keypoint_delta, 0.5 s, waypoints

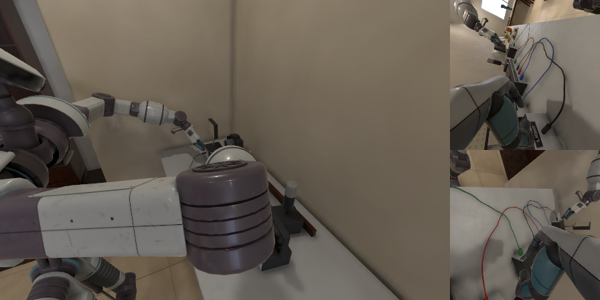R 57 630 672, 61 78 12, -59 35 73, 19, tips 24 31 133, 26 86 135, 8 54 93. L -157 702 1210, 53 81 24, -42 0 91, 17, tips 24 -32 134, 25 -84 135, 9 -54 93. Base. Camera 805, 0 51 86, 100 1 0

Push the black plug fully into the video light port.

R500500500503498497498501503t500500500i500500500m500500500 L476478479498500504501501496t500500500i500500500m500500500 B500500500
